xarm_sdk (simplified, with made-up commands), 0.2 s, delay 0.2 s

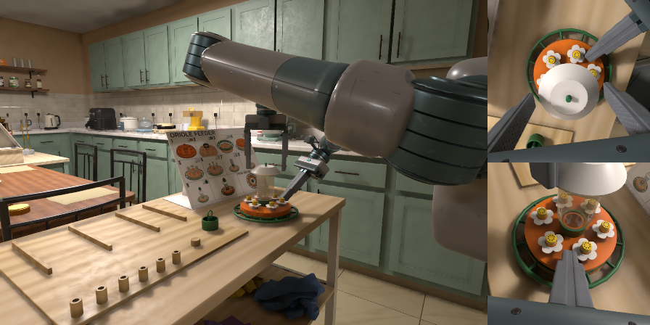R 639 -31 869, 15 70 -70, 98 -20 0, 0. L 654 42 983, 0 0 -100, -76 -65 0, 106. Base. Camera -90 626 1154, 82 -55 -17, -56 -83 0
right.set_servo_cartesian([639.3, -31.0, 868.7, 179.6, -45.8, 78.8])
right.set_gripper_position(0)
left.set_servo_cartesian([654.0, 42.0, 982.9, -179.8, -0.1, -49.5])
left.set_gripper_position(702)
base.move(0.0, 0.0, 0.0)

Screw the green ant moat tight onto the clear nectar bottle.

right.set_servo_cartesian([639.0, -31.6, 862.8, 179.9, -45.1, 78.6])
left.set_servo_cartesian([652.4, 59.0, 1026.9, -179.8, -0.1, -45.1])
left.set_gripper_position(692)
